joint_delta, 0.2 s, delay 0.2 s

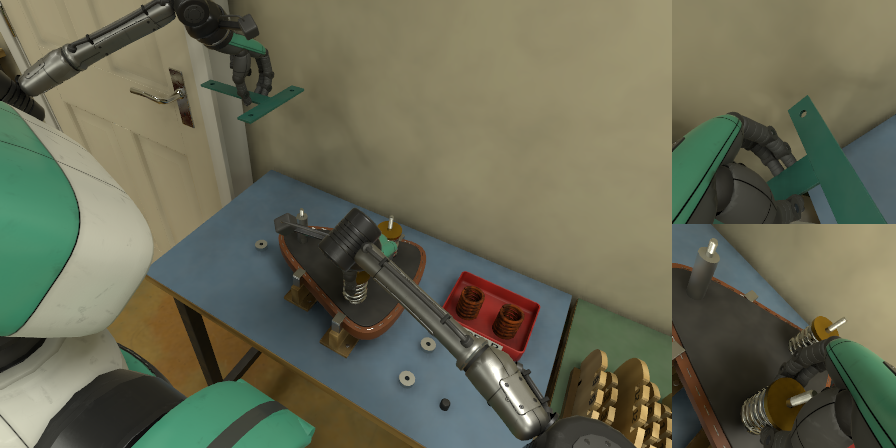R joints 85 54 -78 127 52 -79 63, 468 -105 934, -1 -1 -100, 98 18 -2, 36, tips 15 21 124, 24 72 125, 6 70 125, -10 43 56, -22 42 50. L joints 109 47 -77 86 73 -82 37, 622 228 1117, 0 0 -100, -100 0 0, 24, tips 15 -28 124, 24 -67 125, 6 -67 126, -10 -43 56, -22 -42 51. Torso joints 225. Base. Camera 37 -315 1514, 63 37 -69, 53 -85 2

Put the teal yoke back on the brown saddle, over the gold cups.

R500495500496500498500485t502521495i499489498m500492498r500499500l500500500 L501500501500500499500485t503475491i498513496m500512495r500500500l501501501 B500500500
